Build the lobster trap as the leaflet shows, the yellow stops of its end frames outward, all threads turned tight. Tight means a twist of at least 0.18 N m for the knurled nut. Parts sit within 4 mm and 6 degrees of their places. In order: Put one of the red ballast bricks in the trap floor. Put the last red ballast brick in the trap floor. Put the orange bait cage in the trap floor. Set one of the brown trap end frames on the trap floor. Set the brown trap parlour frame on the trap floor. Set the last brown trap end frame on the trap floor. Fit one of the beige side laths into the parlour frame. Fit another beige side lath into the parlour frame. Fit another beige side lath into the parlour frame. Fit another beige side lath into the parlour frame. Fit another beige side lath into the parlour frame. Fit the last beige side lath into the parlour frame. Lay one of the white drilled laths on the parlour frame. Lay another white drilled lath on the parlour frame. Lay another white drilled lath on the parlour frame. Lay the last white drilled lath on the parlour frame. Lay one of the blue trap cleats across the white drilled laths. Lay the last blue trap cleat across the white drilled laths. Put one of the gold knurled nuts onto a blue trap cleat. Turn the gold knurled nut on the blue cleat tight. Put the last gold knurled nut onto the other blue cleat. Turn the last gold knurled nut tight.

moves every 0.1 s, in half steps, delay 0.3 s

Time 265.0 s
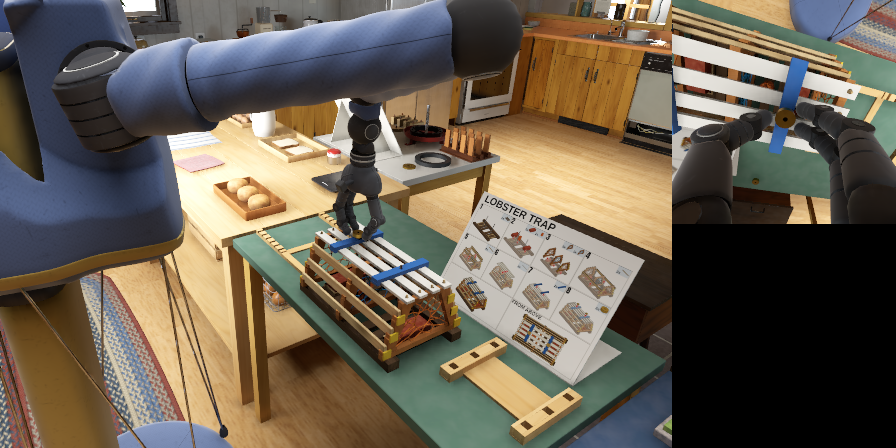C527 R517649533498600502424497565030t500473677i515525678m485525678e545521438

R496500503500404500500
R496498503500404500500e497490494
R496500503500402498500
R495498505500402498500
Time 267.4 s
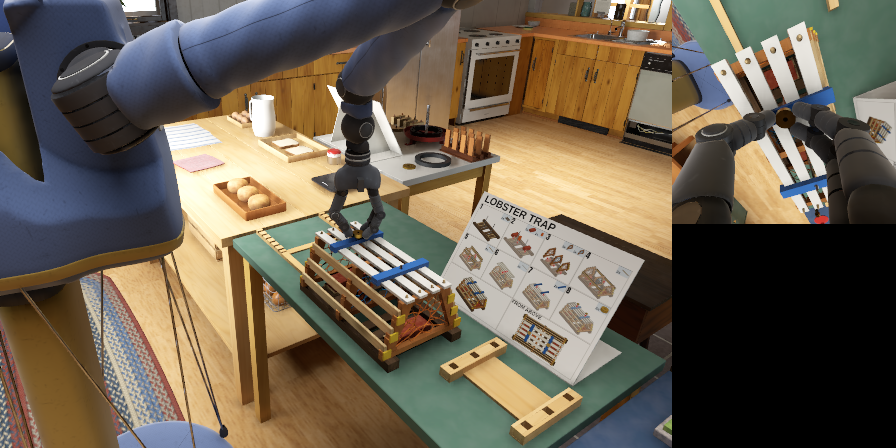C527 R516649533502600500599498513020t500478677i515520678m485520678e539498452

R498498502500600500500i500491497e510530476
R498498502500600500500t500516494i500490497m500488496
R498498502500598500500e510530474
R498500502500598500500
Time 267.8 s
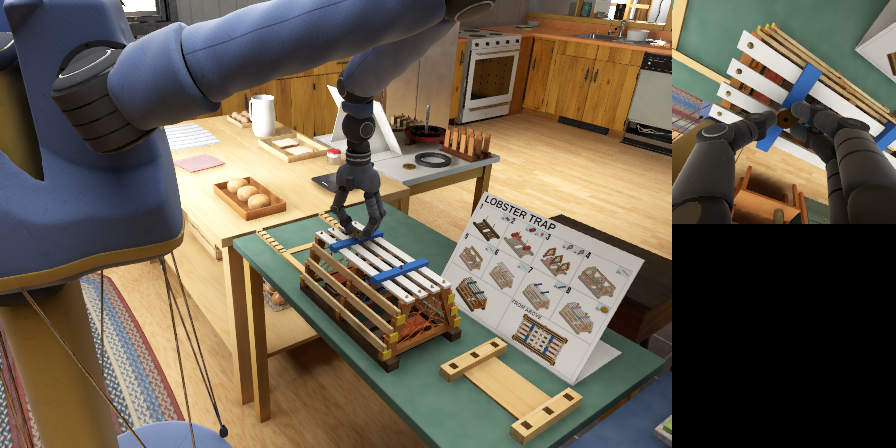C527 R516649534502600499583498445017t500479676i515519677m485519677e540502451

R498500502500598500500e509528472
R498498500500598500500t500514494i500492497m500490496
R498498500500600500500
R498500500498600500500t500513495m500490497e509532470
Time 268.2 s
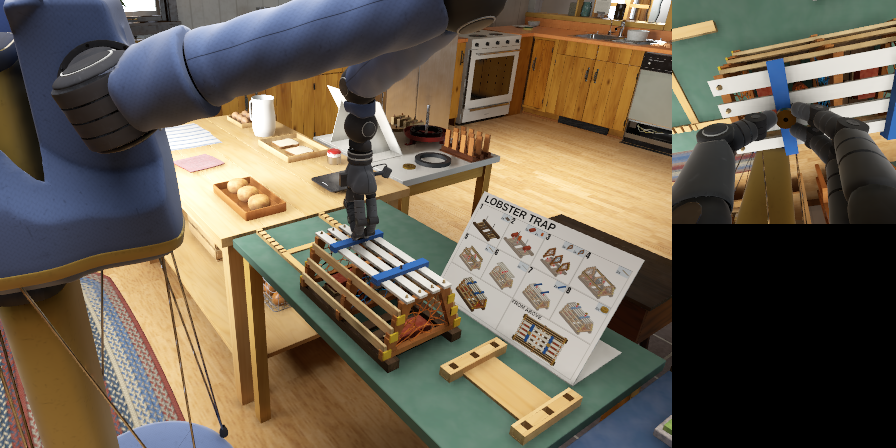C527 R517650534500600498525498403016t500480676i515518677m485519677e542506449

R498500500500598500500
R496500501500598500500e507530468
R496500499500598500500
R496498501500598500500
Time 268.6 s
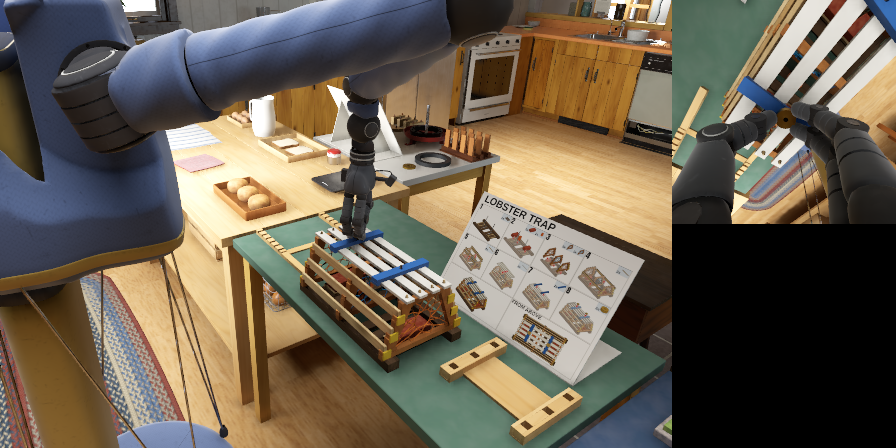C527 R517650534498600498455498411017t500480676i515518677m485519677e543510447

R496500501500598500500e506530464
R496500501500598500500
R496498501500598500500e504528467
R496500501500600500500
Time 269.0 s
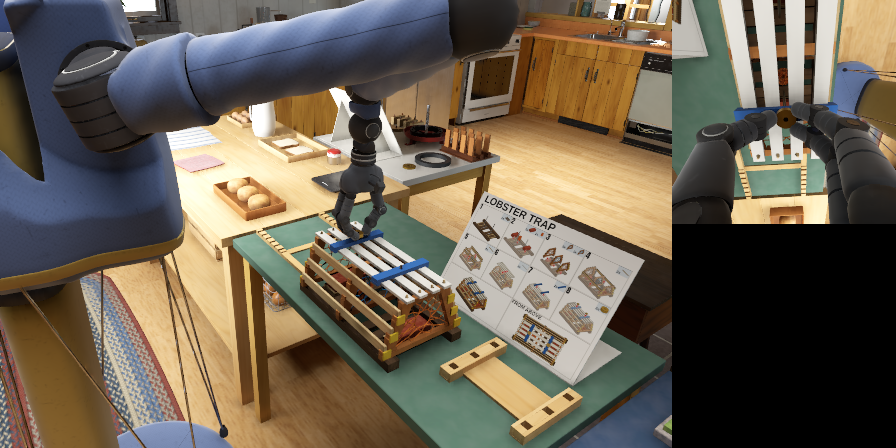C527 R517650533498600500407498463017t500479676i515518677m485519677e544515443

R494500501500600500500e504528467
R494500501500598500500i500493498m500491497
R494500501500598500500e503526471
R494500503500598500500
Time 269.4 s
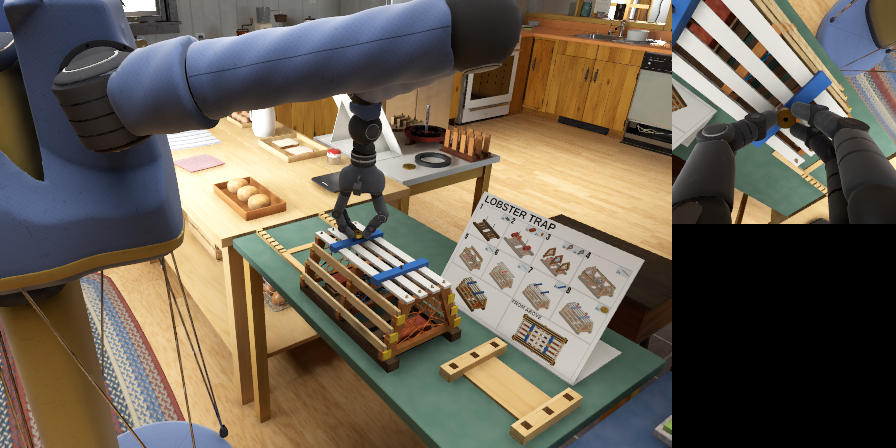C527 R517650533498600501406498534017t500479676i515518677m485519677e545519440

R494500503500598500500e503526473
R494500503500596500500
R494500503500594500500e503524473
R494500503500594500500
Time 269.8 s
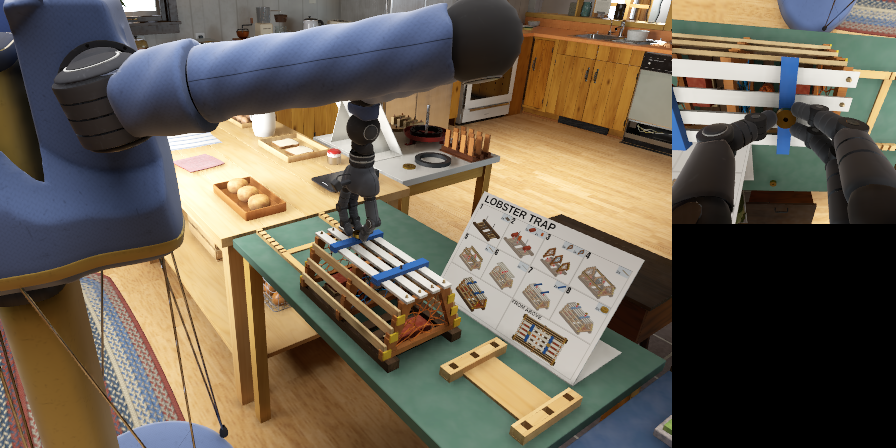C527 R517650533499600502452498588017t500479676i515518677m485519677e545522438

R494500503500596500500t500512496e502520479
R496500503500596500500
R497500505500594500500i500494498
R497500505500574500500t500506498i500497499m500496499e501518484
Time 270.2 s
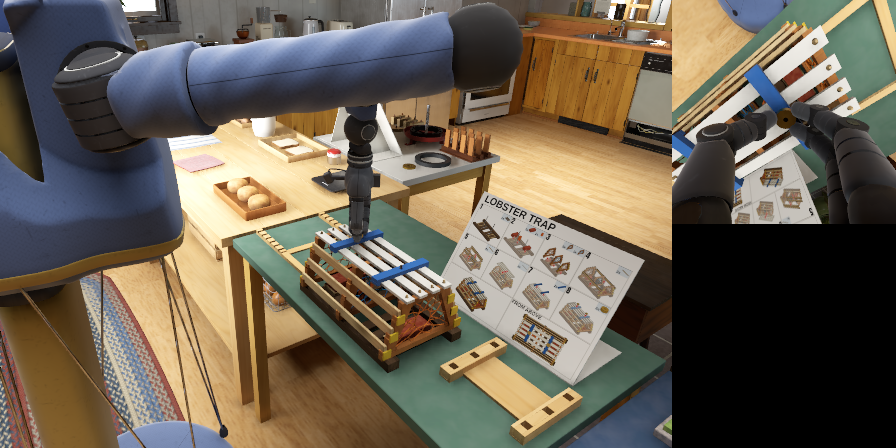C527 R516650532501600502511497599017t500479676i515518677m485519677e546525437

R496500503500536500500t500501500i500499500m500500501
Rt500499500i500502500m500502500
R496500503500500500500t500498500i500503500m500503500
Rt500497500i500504500m500504500
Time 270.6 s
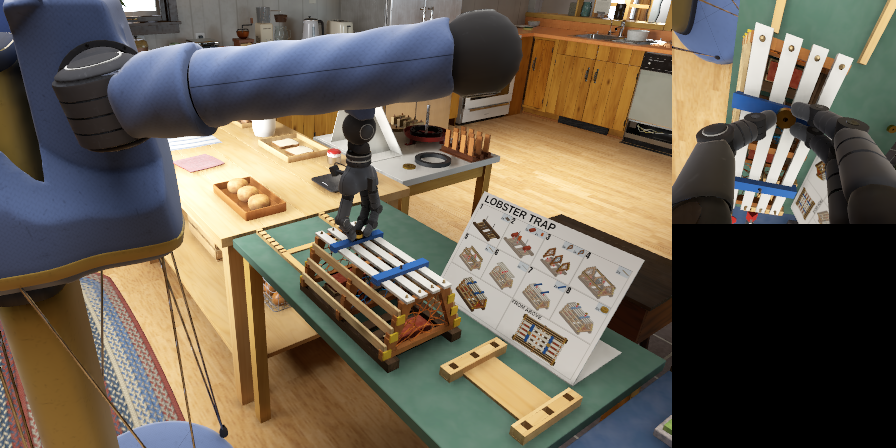C527 R516650533502600502569498573017t500479676i515518677m485519677e546527438

Rm500503500
Rt500498500
Ri500502500m500502499
Rt500499500m500502500
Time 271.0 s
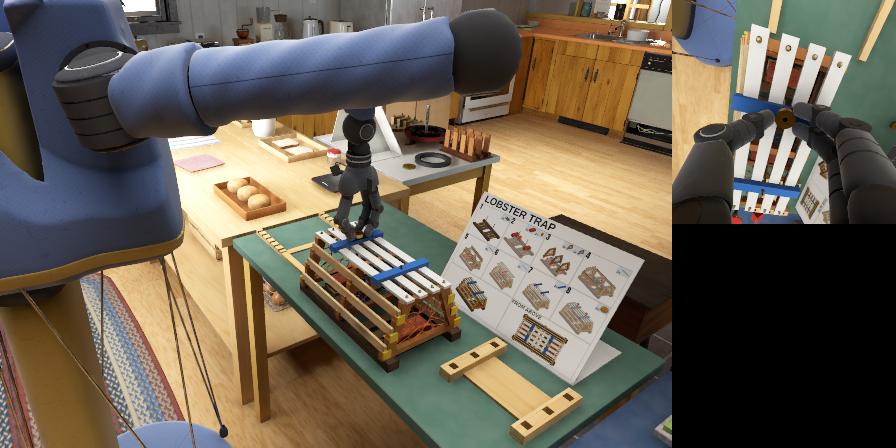C527 R516650533502600502571498570024t500476677i515522677m485523678e546527438

Rt500499500i500502501
hold
hold
R496498501
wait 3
R498498502500462498500
R500498502502424498500
R500498500502406500500e496500466
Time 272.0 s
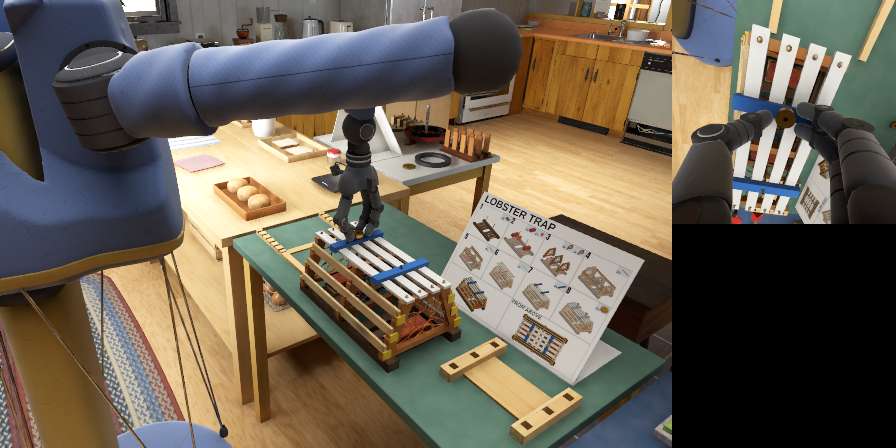C527 R516649533502600502571498570029t500473677i515525678m485525678e546527438

R498498500500406500500
R498498502500406500500
R498500502500406500500e496498478
R498500502500406498500
